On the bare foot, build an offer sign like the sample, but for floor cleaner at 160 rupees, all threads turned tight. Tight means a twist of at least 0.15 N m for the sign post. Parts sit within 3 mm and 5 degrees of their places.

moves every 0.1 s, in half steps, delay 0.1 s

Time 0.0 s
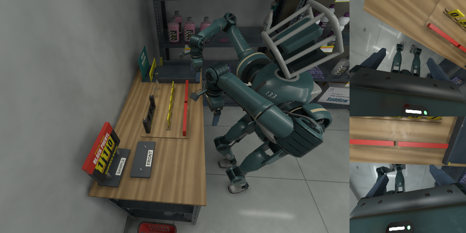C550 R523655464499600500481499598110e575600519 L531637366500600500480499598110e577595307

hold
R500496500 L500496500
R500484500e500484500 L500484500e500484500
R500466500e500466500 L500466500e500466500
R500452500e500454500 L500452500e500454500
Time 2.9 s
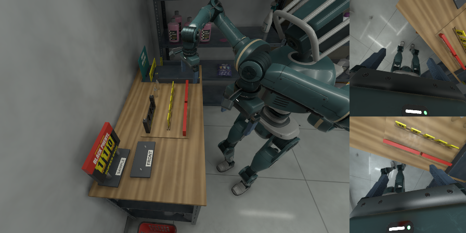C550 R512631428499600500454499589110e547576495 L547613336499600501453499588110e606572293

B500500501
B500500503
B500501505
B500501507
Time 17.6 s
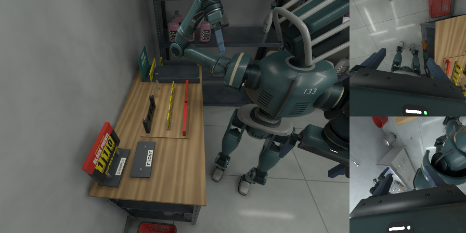C550 R544581399526575439525556579085e501604457 L587613296499600500413499549110e660572292

R594484606485482472500
R589496613488474479497
R581510618491470485500
R572524624493468491496
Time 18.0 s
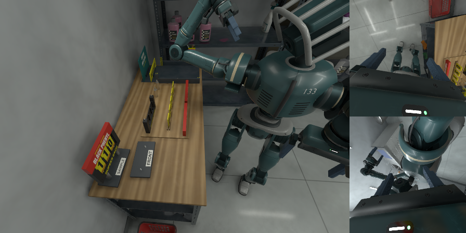C550 R563578421546561436525560576078e499609455 L587613296499600500413499549110e660571292

R562540629496466500500
R548552629497464506497
R532562624499464512500
R519570618499466514496
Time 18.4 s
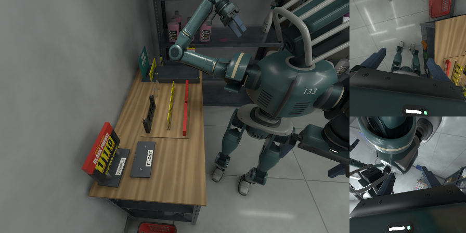C550 R575588448560560446506563577071e498611454 L587613296499600500413499549110e660571292

R503576613500468518500
R487582611500468522496
R474588606500468524500
R460592599500468524497
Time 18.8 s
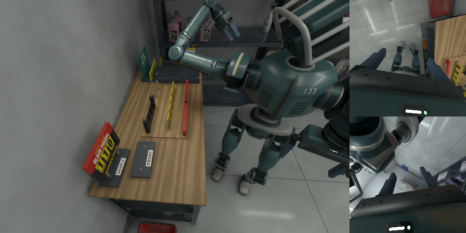C550 R575604471561568459480563575063e497613453 L587613296499600500413499549110e660571292

R445594591499470526500
R431596586499470528496
R420596579499470530500
R409592570499472530500
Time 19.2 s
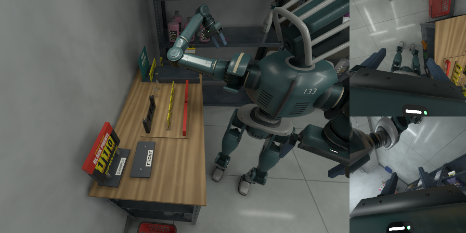C550 R562624490555578471453557567056e495614449 L587613296499600500413499549110e660571292

R402586559499474528500
R397580550499474526500
R393576542500474524500
R386574535500474524500
